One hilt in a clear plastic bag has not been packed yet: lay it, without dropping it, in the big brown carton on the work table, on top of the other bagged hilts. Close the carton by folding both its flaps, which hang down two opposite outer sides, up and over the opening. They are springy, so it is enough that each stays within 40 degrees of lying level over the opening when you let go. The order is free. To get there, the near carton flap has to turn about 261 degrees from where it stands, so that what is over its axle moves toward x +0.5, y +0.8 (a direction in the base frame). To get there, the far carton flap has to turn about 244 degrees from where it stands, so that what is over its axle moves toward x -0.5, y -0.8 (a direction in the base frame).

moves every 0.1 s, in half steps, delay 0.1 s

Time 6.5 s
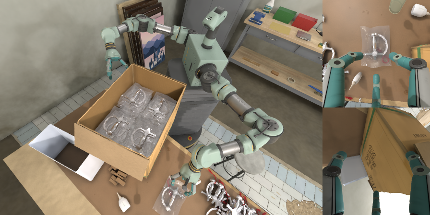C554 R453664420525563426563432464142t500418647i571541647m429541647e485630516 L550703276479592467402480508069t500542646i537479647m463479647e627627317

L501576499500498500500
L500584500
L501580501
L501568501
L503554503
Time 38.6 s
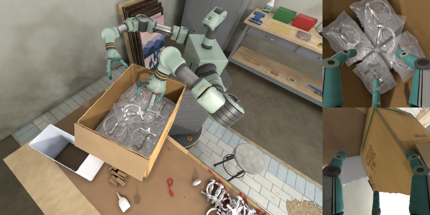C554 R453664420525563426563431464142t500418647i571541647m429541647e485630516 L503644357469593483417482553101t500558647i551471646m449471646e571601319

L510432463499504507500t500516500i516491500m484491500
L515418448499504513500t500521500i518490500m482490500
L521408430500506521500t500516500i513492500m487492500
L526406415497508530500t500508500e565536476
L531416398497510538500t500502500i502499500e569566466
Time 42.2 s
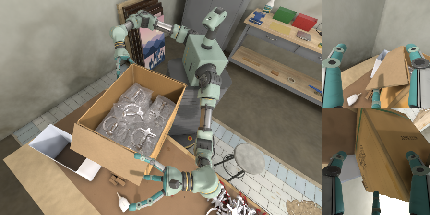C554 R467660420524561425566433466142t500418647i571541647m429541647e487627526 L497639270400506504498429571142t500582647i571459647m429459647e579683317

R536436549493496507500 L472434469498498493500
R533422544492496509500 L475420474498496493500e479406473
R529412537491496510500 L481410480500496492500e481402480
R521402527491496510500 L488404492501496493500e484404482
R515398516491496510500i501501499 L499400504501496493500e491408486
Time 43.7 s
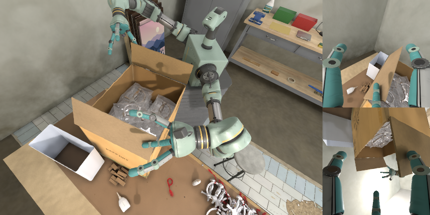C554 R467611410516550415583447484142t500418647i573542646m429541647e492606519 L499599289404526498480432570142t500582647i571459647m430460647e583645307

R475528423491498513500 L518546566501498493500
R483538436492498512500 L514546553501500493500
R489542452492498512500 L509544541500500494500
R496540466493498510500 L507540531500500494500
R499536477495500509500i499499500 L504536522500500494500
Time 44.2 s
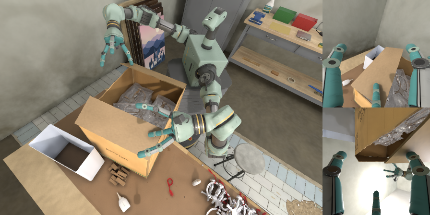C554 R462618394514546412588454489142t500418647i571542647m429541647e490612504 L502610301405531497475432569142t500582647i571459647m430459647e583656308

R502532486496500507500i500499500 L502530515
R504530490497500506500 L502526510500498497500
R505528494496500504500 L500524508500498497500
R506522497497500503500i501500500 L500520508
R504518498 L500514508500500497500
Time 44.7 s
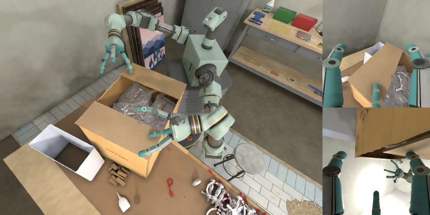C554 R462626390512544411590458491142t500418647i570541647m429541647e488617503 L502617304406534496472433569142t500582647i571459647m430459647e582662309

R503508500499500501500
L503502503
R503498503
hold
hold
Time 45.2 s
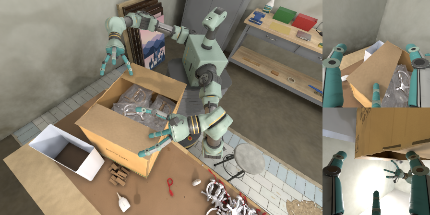C554 R462628390512544411590458491142t500418647i571541647m429541647e487619503 L502619304406535496472433569142t500582647i571459647m429459647e582664310

R502490504 L503490503
R502482504 L503482503
R502468510 L509468502
R504456517 L517456505e504462493
R500440533 L534438504
R498428550 L548428506
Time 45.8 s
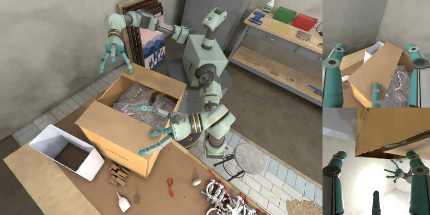C554 R462623391512544411590458491142t500418647i571541647m429541647e488617503 L503615304406535496472433569142t500582647i571459647m429459647e583659309

R496424564 L564424504
R496426570 L571428508
R494440565 L565438506
R497454551 L553454505
R499474531 L531472501
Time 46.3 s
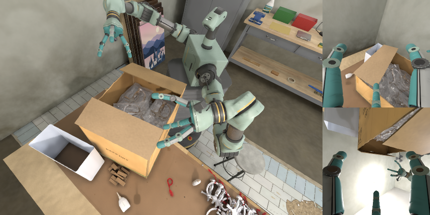C554 R460608404511544411591458491142t500418647i571541647m429541647e491609510 L516600305406535496472433569142t500582647i571459647m429459647e591646307

R501488514 L514488502
hold
hold
hold
hold
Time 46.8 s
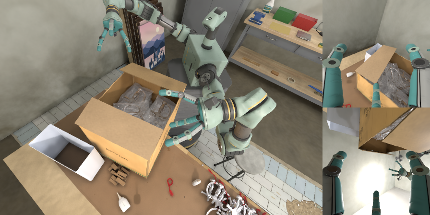C554 R460605407512544411590458491142t500418647i571541647m429541647e491607512 L520597305406535496472433569142t500582647i571459647m429459647e593643307

hold
L504498504
hold
hold
hold
hold
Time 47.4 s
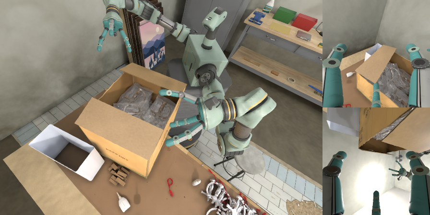C554 R460605407512544411590458491142t500418647i571541647m429541647e491607512 L520597305406535496472433569142t500582647i571459647m429459647e593643307

R504496504
hold
hold
hold
R502498504
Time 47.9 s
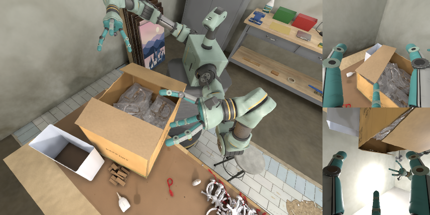C554 R460605407512544411590458491142t500418647i571541647m429541647e491607512 L520597305406535496472433569142t500582647i571459647m429459647e593643307

hold
hold
R503498503
done
